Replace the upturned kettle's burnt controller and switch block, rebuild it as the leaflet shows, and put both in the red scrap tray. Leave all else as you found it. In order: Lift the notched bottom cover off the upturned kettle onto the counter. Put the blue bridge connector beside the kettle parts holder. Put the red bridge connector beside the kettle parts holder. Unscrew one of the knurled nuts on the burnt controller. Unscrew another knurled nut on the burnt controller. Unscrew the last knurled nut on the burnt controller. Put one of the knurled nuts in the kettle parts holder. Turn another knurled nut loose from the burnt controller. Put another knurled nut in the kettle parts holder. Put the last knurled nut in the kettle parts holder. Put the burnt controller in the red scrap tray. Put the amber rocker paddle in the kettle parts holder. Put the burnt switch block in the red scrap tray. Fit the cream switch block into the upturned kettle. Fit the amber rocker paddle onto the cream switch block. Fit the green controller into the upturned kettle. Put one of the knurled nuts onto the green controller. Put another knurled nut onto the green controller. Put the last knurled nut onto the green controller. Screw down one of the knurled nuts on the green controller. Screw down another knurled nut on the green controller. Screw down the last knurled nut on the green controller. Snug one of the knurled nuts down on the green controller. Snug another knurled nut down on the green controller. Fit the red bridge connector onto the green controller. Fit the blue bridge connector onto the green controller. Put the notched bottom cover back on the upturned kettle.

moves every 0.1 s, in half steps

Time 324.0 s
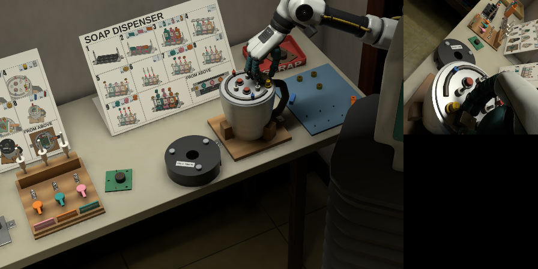C544 R514789602501600500409501458025t514527624i524566625m506566625r491541557l478541551e609761594

Ri500503500m500504500r499499507l500499504
Rm500501500l500499503
Rm500499500l500501504
Rr500500502l501499504
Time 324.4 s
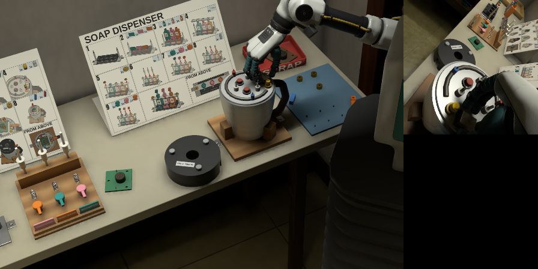C544 R514789602501600500409501458028t515525624i524568625m506568625r490540563l478540556e609761594

R499496499r500500502l501499504
Rr500500502
hold
Rr500500501
hold
R500496497
R500488497
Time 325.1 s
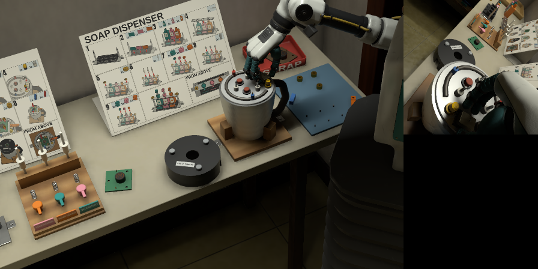C544 R514789602501600500409501458028t515525624i524568625m506568625r490540566l479539559e609761594

R500478497
R499468499
R499468499
R500476497
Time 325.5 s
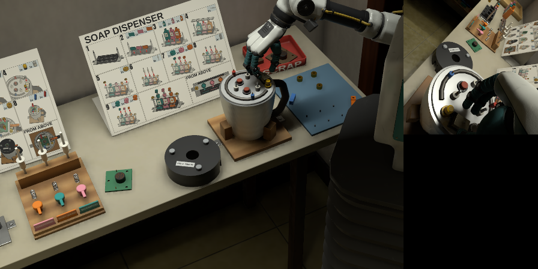C544 R514784602501600500409501458028t515525624i524568625m506568625r490540566l479539559e609758597

hold
hold
hold
R506482503504518496500
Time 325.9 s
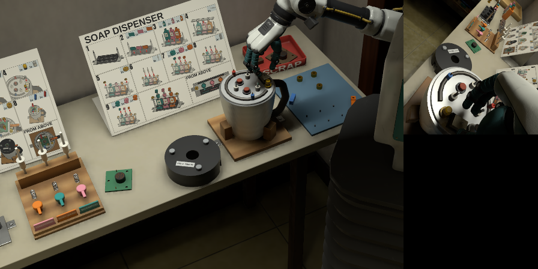C544 R514783602501600500409501458028t515525624i524568625m506568625r490540566l479539559e609757598

R514470508508532494500
R513474507507526496500
hold
R499496499
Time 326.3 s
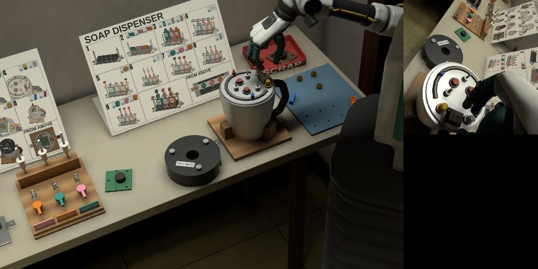C544 R517779604504600504404504473028t515525624i524568625m506568625r490540566l479539559e612755599

hold
hold
Ri500502501
Rt500492502i499511503m500493496
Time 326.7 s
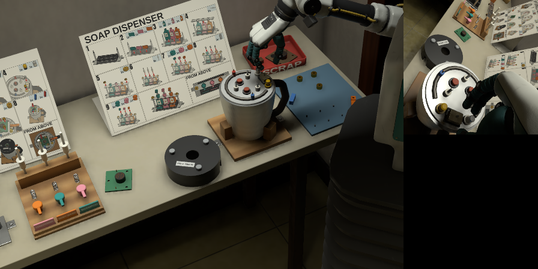C544 R517779604504600504404505473028t515525624i524568625m506568625r490540566l479539559e612755599

Rt499478502i496525502m499479478
Rt500468499i494531498m500477461
Rt500471497i493526496m500487460
Ri497515496m500497474
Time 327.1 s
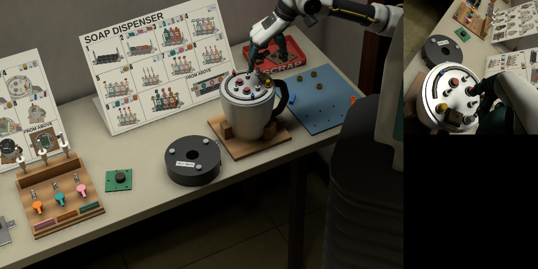C544 R517779604504600504404505473061t515496625i518600626m505544588r490540566l479539559e612755599

Ri497506498m501500488
Rm500499494
hold
Rm500499498
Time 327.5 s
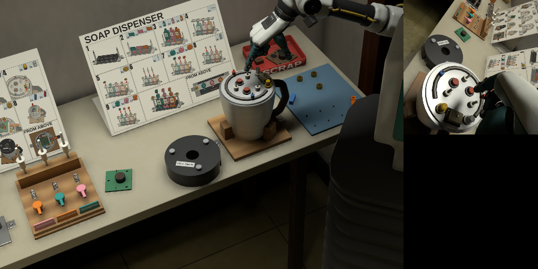C544 R517779604504600504404505473072t515488623i515606624m506544574r490540566l479539559e612755599

hold
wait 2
R510488507506520497500t500504501i500492502
R524480515511540494500t500511501i500482502
R535484521514554494500t500513501
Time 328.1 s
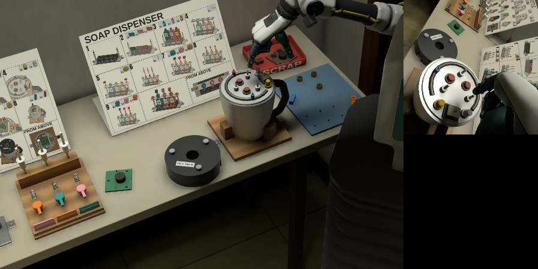C544 R519777606506600507401507486063t515493624i515597625m506544574r490540566l479539559e614753600

R541498521510560496500t500513500i500488500
R545516520507564499500t500510500i500497500
R548528520504566499500t500506500i500497500
R552540518501566499500i500497500
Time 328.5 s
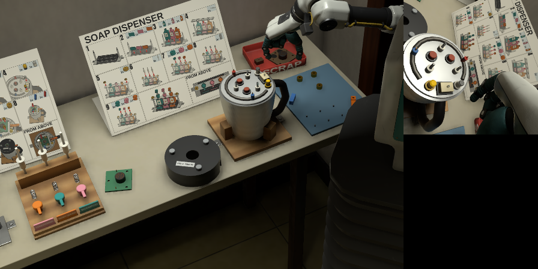C544 R529780611511599508405509530043t515507624i515587626m506544574r490540566l479539559e624751598

R557546517500566500500t500506500i500493500m500500498r500501498l500500499
R562554514500568503500t500503500i500498500m501500500r500501500l500500501
R567560512500568503500t500501500i500502500m500500501l500500501
R574564511500566506500t500498500r500500501l500500501
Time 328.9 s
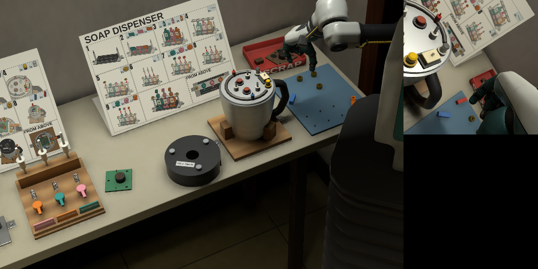C544 R541791614512599501429507570038t515510624i515583626m506543574r490541566l479539560e633754591

R578566509500566506500
R582568511503564506500
R583570509503564506500
R582568508503558506500
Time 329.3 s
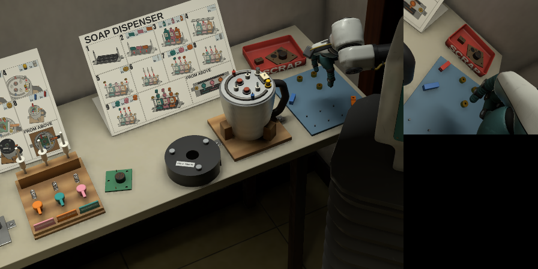C544 R558805616507600498466504594041t515508624i515585626m506543575r490541566l479539560e643754582

R578564507503552506500
R569556504506546506500
R559548503504538504500
R550542501504530504500
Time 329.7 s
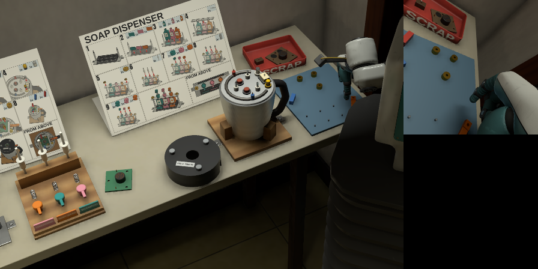C544 R573817618502600499499501600041t515508624i515585626m506543575r490541566l479539560e650754574

R540536503504524501500
R528532500503518500500
R516524499501512501500
R507514499
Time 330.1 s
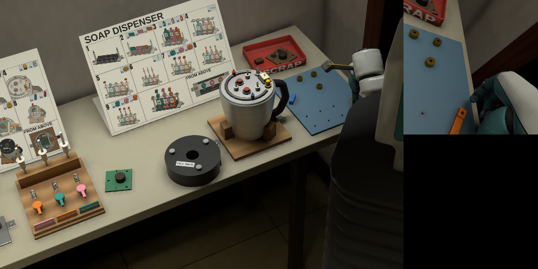C544 R579824618500600501512499599041t515508624i515585626m506543575r490541566l479539560e651756568

R500504500
hold
hold
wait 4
R496498499
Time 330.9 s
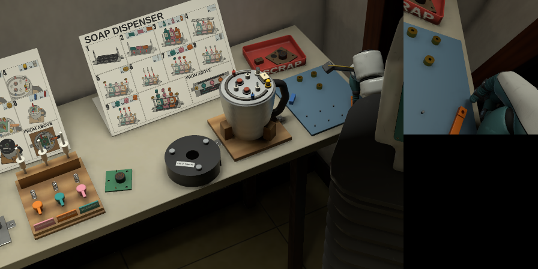C544 R580825618500600501513499599041t515508624i515585626m506543575r490541566l479539560e651756568

hold
hold
hold
R497508500501498499500
R497520500
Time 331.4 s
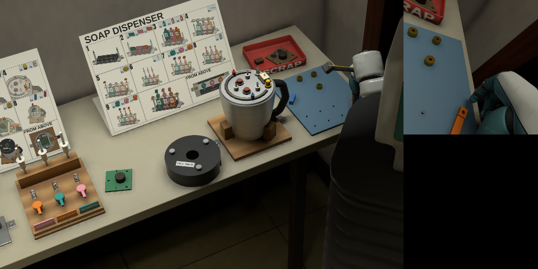C544 R580825618500600501513499599041t515508624i515585626m506543575r490541566l479539560e651757567

R499522499
R497518497500498500500
R499514499
R497512500t500506500i500495500
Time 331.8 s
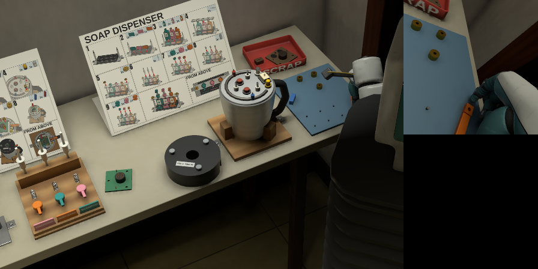C544 R580830618500600501511499599041t515508624i515585626m506543575r490541566l479539560e649760564

Rt500512500i500489500
Ri500489500
Rt501511500i500488500
R500504500t501501500i500497500
Rt501508499i501491498m500500498r500500498l500500498
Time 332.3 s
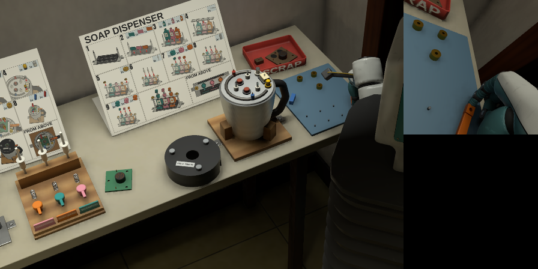C544 R579830618500600501511499599033t514512625i515577626m506543575r490541566l479539560e649760564

Rt502516498i502485497m500500497r500500497l501500497
Rt502518498i502483497m500500497
Rt502520498i502483497m500500497r500500497l501501497
R500498500m500500497r500500497
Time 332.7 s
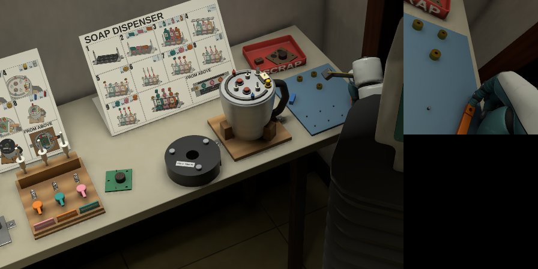C544 R579830618500600501511499599033t514512624i515576625m506544571r490540563l479539557e649760564

R500492500m500500497l501500498
R499488499t501519497m500500497r500500497l500500498
R497484497
R497480497t501519497m500500497r500501497l500500498
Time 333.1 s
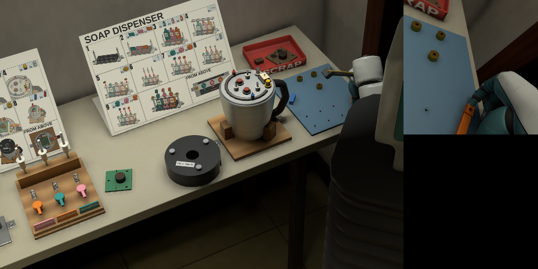C544 R580829618500600501511499599032t515513625i516576625m506544568r490540559l479540554e650759565

R499480499
R499486499i501482497m501500497r500501498l500501498
hold
hold
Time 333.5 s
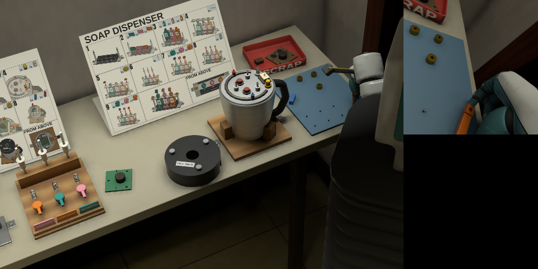C544 R580826618500600501511499599032t515513624i515576625m507544564r490541557l478541552e651757567

Rm500501498r499501499l500501499
hold
R492490500499496499500
R479476502497490497500
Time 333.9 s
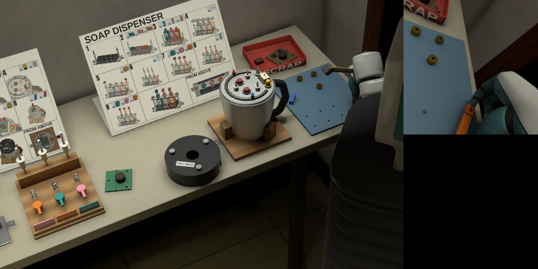C544 R579825618501600501509499600032t515513624i514576626m507545562r490542556l478542551e651757567

R462462504496480496500
R446454506496468496500
R431448507493458493500
R419442507493450490500
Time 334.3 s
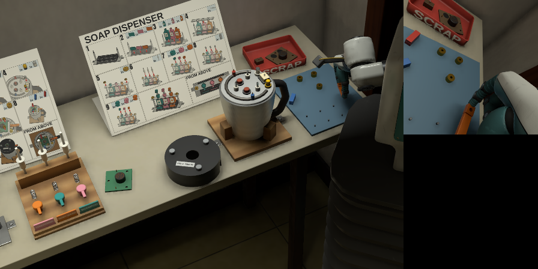C544 R568816620505600497486503599032t515513624i514576626m507545562r490542556l478542551e648754576

R412436506493444490500
R414434505494440489500
R417434502494436489500
R422436499494436489500
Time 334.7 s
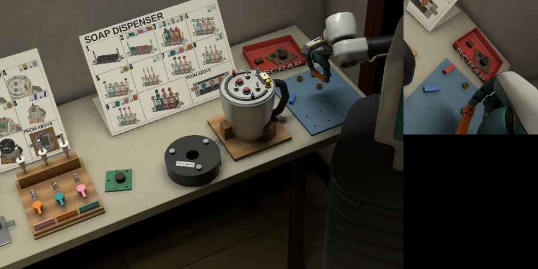C544 R552803621514599497446510584032t515513624i514576626m507545562r490542556l478542551e639751589

R428438496496438490500
R432438495496438493500
R436442493496438493500
R441444489494436494500
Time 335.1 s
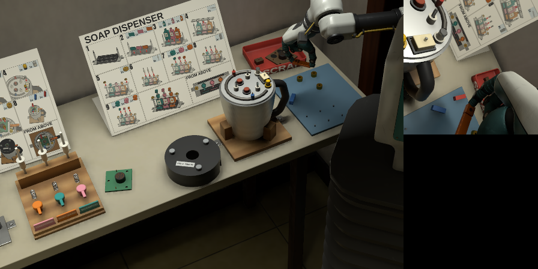C544 R539791620521598502417517553032t515513624i514576626m507545562r490542556l478542551e631745600

R443448483494436497500
R449452480494436500500
R452458475493436504500
R456464471493438507500
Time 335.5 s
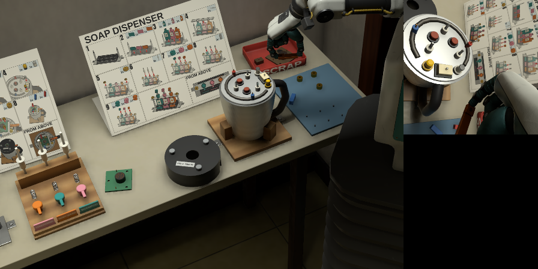C544 R530783617519598506403518515032t515513624i514576626m507545562r490542556l478542551e624741606

R457472466490438510500
R459484459489440514500t500519497i503482496r500501499
R462494456489444517500
R466506458487452518500
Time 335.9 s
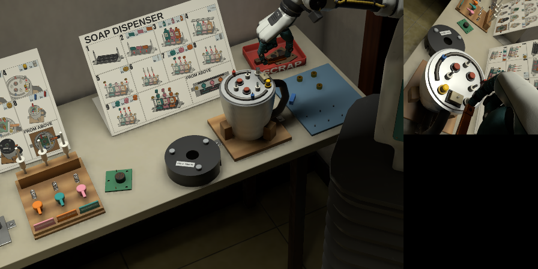C544 R521780608506600505405507469032t513513624i516576625m507545562r490543556l478542551e619744606

R474512466489466514500
R484518476492478511500
R491516486496488507500
R496508493
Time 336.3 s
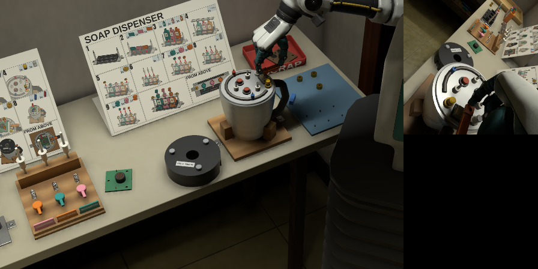C544 R518783604499600500411499455032t513513624i516576625m507545562r490543556l478542551e616749603

hold
hold
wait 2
R500498497t503519497
R501498499
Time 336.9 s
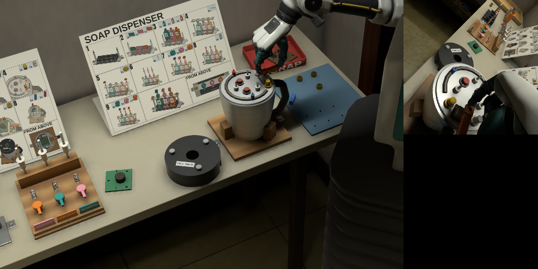C544 R518783604499600500411499455032t514513624i516576625m507545562r490543556l478542551e616749603

hold
hold
hold
R497500497500504500500
R497500497500506500500
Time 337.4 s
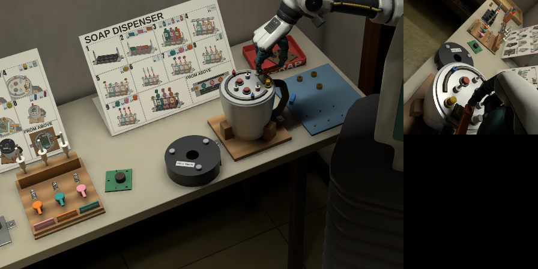C544 R518784604499600500410499456032t514513624i516576625m507545562r490543556l478542551e617749603

R499504496500506500500
R500506497
R499506499
R499506499
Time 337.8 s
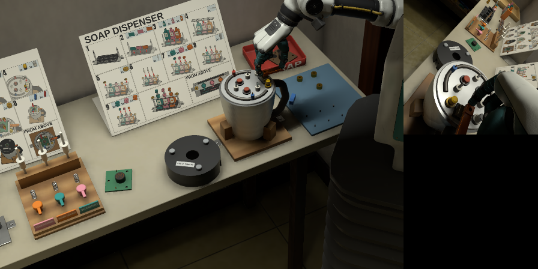C544 R518785604498600500409499459032t514513624i516576625m507545562r490543556l478542551e617750602

R499506499
R497504497
hold
hold
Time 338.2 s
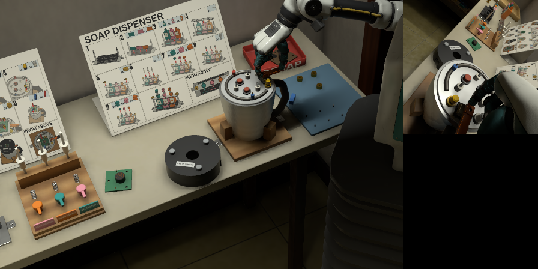C544 R518786604499600500409499459033t514513624i516576625m507545562r490543556l478542551e617751601

hold
R499502499
R499504499
R500506497t503519497i501483497
R500506497
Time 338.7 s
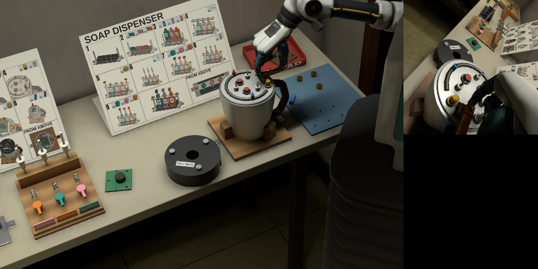C544 R518786604498600500409498459033t514512624i516575625m507545562r490543556l478542551e617752601

hold
hold
R499502499
R499498499
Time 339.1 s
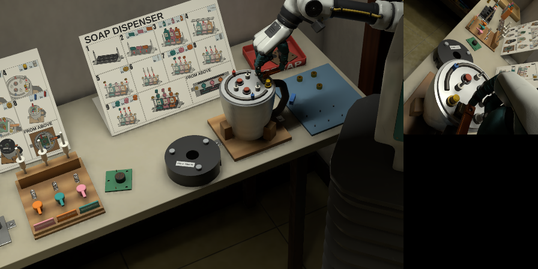C544 R518786604498600500409498458033t514512624i515576625m507545562r490543556l478542551e617752601

R500496497
R499496496
hold
hold
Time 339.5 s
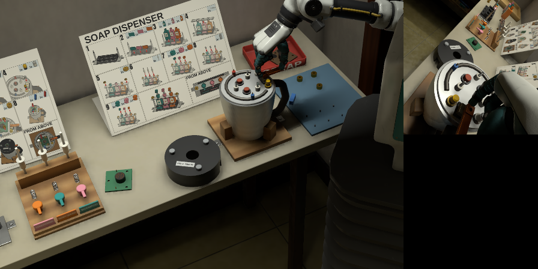C544 R518786604499600500409499459033t514513624i515576625m507545562r490543556l478542551e617751601

R499500496
R497504497
R497506497
R500506497
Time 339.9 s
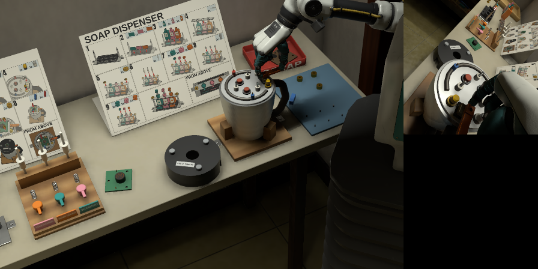C544 R518786604498600500409499458033t514512624i515576625m507545562r490543556l478542551e616752601

R500504497
R499502499t502514499i501487498
R499500499t501505500i501496500
Rt500499500i500501500
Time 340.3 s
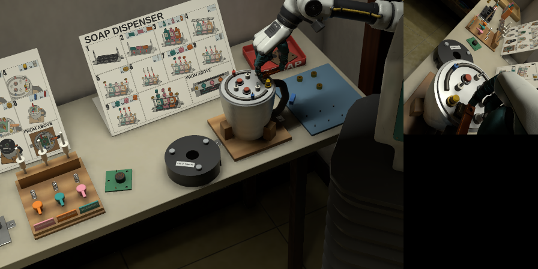C544 R518786604498600500409499458033t514512624i515576625m507545562r490543556l478542551e617751601

Rt500497500i500503500
Rt500495500i500505500
Rt501494500i500509500m500499505r500498504l501498502
Rt501497500i500507500m500498507r500499504l501497503
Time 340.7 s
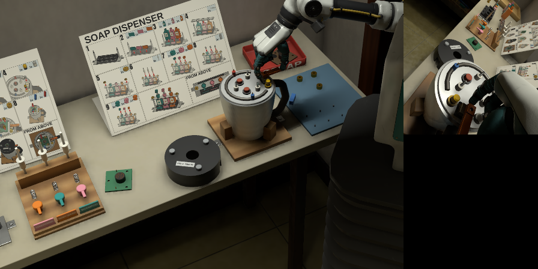C544 R518787604499600500409499459041t514507624i515582626m507544563r490542556l478541551e617752601

Rt501501500i500504500m500498508r500498507l500498505
R497486497m500500506l500499503
R496466499m499501505r500500504l500500502
R484454510501506501500r500500502l501500502
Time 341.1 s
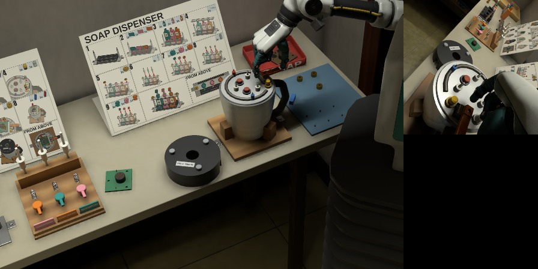C544 R518784604498600500409499459042t515508624i515586626m507543572r490540563l478539556e617750602

R463454526500514506500r500500502
R441468543500522508500m500500501r500500502
R421486554499528510500r500500502l500500502
R406510556497532509500
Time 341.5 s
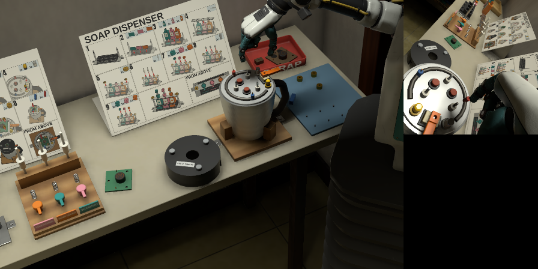C544 R507778612493600500404494472042t515508624i515586626m506543574r490541565l479539558e605755600

R397532550496534504500
R393548537494536500500
R394558525496536496500
R397566508497534494500
